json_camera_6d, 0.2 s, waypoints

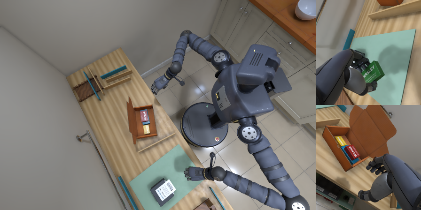R 15 -105 1089, -11 32 94, -81 52 -27, 60, tips 15 9 125, 21 84 126, 4 84 126, -12 84 122, -28 87 110. L 225 439 976, 3 50 87, 99 8 -8, 40, tips 16 -19 124, 21 -75 125, 4 -75 125, -13 -73 122, -28 -71 109. Base. Camera 1995, -5 -31 -95
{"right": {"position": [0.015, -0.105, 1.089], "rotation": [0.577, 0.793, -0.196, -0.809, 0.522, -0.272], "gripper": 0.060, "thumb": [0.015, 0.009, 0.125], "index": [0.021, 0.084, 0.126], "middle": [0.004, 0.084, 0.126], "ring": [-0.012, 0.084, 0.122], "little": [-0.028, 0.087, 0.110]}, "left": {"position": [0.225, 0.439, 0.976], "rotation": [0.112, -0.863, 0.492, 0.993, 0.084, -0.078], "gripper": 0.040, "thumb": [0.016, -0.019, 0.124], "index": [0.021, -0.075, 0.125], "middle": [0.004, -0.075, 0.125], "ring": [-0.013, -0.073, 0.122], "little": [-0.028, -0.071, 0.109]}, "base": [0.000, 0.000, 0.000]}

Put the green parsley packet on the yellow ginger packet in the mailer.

{"right": {"position": [0.015, -0.105, 1.089], "rotation": [0.577, 0.793, -0.196, -0.809, 0.522, -0.272], "gripper": 0.060, "thumb": [0.015, 0.009, 0.125], "index": [0.021, 0.084, 0.126], "middle": [0.004, 0.084, 0.126], "ring": [-0.012, 0.085, 0.122], "little": [-0.028, 0.087, 0.110]}, "left": {"position": [0.206, 0.424, 0.970], "rotation": [0.099, -0.864, 0.493, 0.995, 0.072, -0.074], "gripper": 0.026, "thumb": [0.016, -0.030, 0.123], "index": [0.021, -0.069, 0.124], "middle": [0.005, -0.072, 0.124], "ring": [-0.013, -0.070, 0.121], "little": [-0.028, -0.072, 0.109]}, "base": [0.000, 0.000, 0.000]}
